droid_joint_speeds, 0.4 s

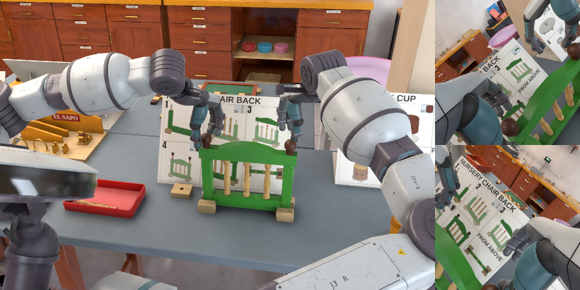R joints 138 55 -83 92 91 -69 10, 846 -271 1050, 0 0 -100, 88 48 0, 46, tips 20 32 152, 33 98 154, 9 98 154. L joints 137 28 -80 104 69 -86 64, 764 -52 1046, 0 0 -100, -98 20 0, 60, tips 22 -18 153, 34 -99 155, 10 -98 155. Torso joints 276. Camera -158 -426 1634, 80 29 -53, 33 -94 -2

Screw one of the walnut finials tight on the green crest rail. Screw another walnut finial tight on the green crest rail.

[0.03, 0.12, -0.03, 0.21, 0.00, 0.00, 0.10, 0.48, 0.004, -0.027, 0.002, 0.000, 0.000, 0.000, 0.000, 0.000, 0.000, -0.01, 0.00, 0.00, 0.00, 0.00, 0.01, 0.00, 0.49, 0.000, 0.000, 0.000, 0.000, 0.000, 0.000, 0.000, 0.000, 0.000, 0.002]
